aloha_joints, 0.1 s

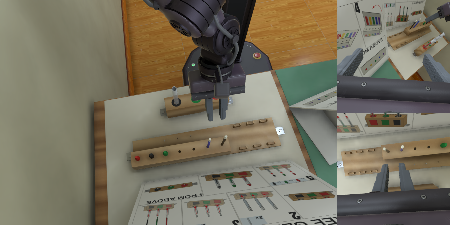R joints 59 51 -80 99 -59 -35 -56, 522 -208 903, 37 2 -93, 2 -100 -1, 18. L joints -39 57 11 128 -32 0 -116, 402 180 999, 55 -66 -51, -59 -74 33, 110. Torso joints 830. Base. Camera 740 -288 1426, -41 -6 -91, 9 99 -11
[-0.679, 0.992, 0.189, 2.240, -0.567, 0.007, -2.027, 1.00, 1.028, 0.888, -1.403, 1.736, -1.021, -0.604, -0.972, 0.16, 0.830, 0.000, 0.000, 0.000]

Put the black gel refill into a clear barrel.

[-0.683, 0.991, 0.192, 2.242, -0.566, 0.008, -2.029, 1.00, 1.044, 0.794, -1.410, 1.596, -0.986, -0.578, -1.062, 0.16, 0.830, 0.000, 0.000, 0.000]
